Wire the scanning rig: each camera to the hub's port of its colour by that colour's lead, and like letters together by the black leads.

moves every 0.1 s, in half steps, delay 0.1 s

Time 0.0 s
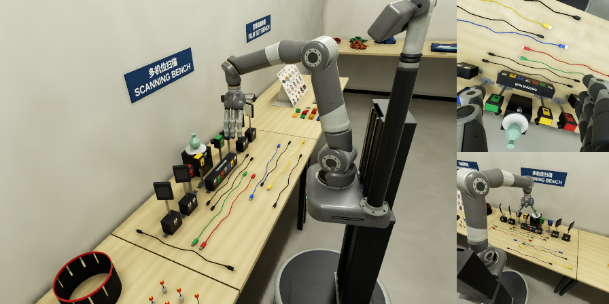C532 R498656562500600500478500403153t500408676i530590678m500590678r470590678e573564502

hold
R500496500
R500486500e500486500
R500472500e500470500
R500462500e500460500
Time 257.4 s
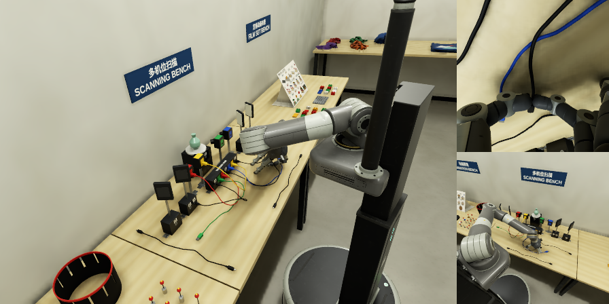C532 R545734587487595528404494474000t500486657i530610668m500509660r470612667e515633484

R442434491495478518500t500503499m500494497r500492505e495436515
R430440489492474524500t500502499i500499500m500495497r500493504e498434530
R420448487489470527500t500503499i500499500m500494497e499434540
R411456487485468528500t500504498i500498501m500493496e501438554
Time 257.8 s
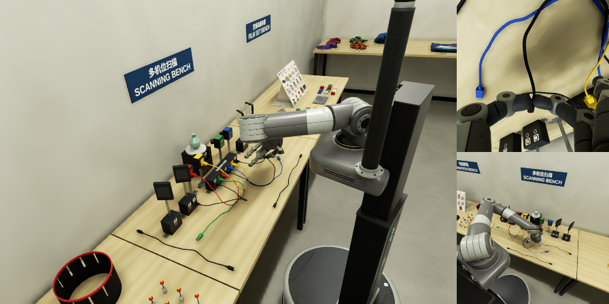C532 R532720585471593522410481460000t500486657i530603673m500510660r470602673e514620486

R410462488482466528500i500495503m500492496r500497501
R408470487481464526500t500505498i500495503m500491495r500497501
R406474487479466528500r500497501e510454578
R406480487478466526500i500499500r500497501e510472578
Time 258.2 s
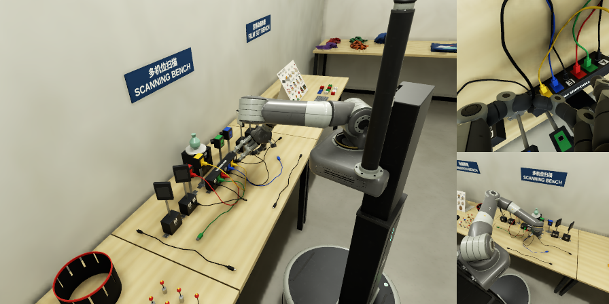C532 R512711582450587500429459443000t500486657i530600674m500509660r470598675e515608499

R404486485477466522500m500491495e511484577
R400494487475468520500i500499500e513492575
R403502490478472518500i500497501e513508575
R412510494481478515500e511520564
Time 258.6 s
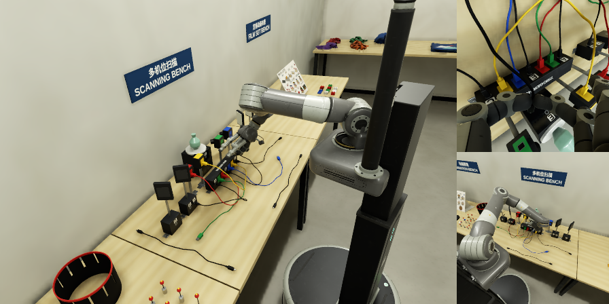C532 R490707578440575472453438437000t500486657i530598675m500509660r470595676e517603515

R426514500485484511500e508526550
R445514505491492505500e504528534
R462512506496498501500
R480506502499500501500
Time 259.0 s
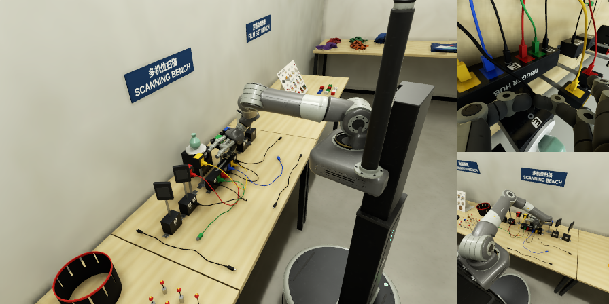C532 R474709577439566456466429439000t500486658i530596676m500509660r470595676e519608525

Rt500504498i500499501m500492496
Rt500503499i500499500m500495497
Rt500502499i500503498m500495498r500504498
Ri500506497r500506497
